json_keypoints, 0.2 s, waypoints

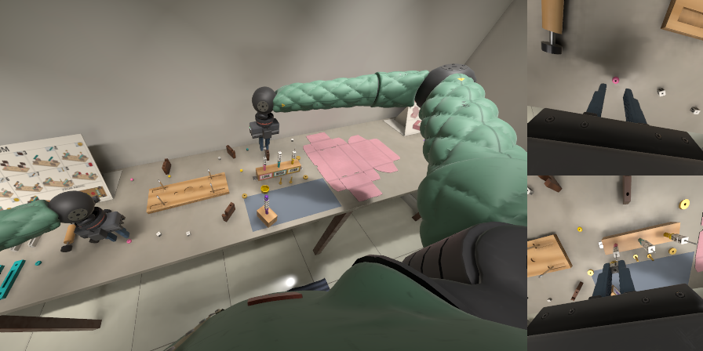R 703 -204 196, 0 0 -100, 0 -100 0, 13. L 532 403 63, 0 -1 -100, -1 -100 1, 31. Base. Head -17 49. Camera 135 -21 696, 62 -20 -76, -30 -95 0
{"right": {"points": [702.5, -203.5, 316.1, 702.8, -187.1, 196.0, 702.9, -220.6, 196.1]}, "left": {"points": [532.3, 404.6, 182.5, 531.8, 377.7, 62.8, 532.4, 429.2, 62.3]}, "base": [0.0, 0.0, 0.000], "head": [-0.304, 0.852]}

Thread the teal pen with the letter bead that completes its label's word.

{"right": {"points": [703.0, -204.0, 315.5, 703.3, -189.9, 195.5, 703.4, -218.4, 195.6]}, "left": {"points": [532.7, 406.2, 157.6, 532.6, 379.7, 37.8, 533.1, 431.1, 37.4]}, "base": [0.0, 0.1, 0.000], "head": [-0.303, 0.852]}
